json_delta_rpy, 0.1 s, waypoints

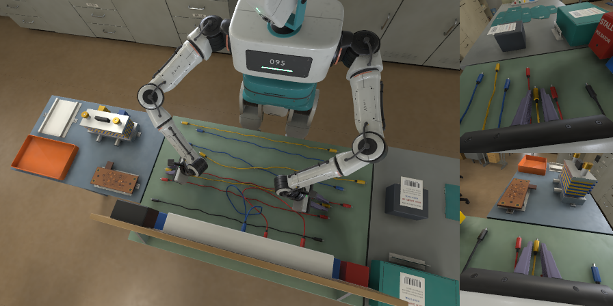R 467 -409 17, -1 -71 -71, -100 1 0, 22. L 466 282 20, -1 71 -70, 100 1 -1, 22. Base. Camera 697 62 1096, -32 -19 -93, -25 96 -11

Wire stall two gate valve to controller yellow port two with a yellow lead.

{"right": {"position": {"x": 0.3, "y": 0.0, "z": 0.5}, "grip": 0.00}, "left": {"position": {"x": 0.0, "y": -0.4, "z": -0.4}, "rotation": {"roll": -0.5, "pitch": -0.3, "yaw": -0.2}, "grip": 0.00}}
